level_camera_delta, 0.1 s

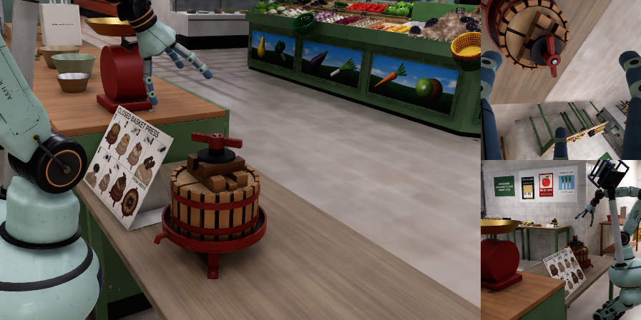R -136 227 1098, 46 84 30, 70 -54 46, 142, tips 0 -82 147, 71 41 147, -71 41 147. Base. Camera 701, 2 37 93, 100 -4 0

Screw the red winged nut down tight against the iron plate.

done
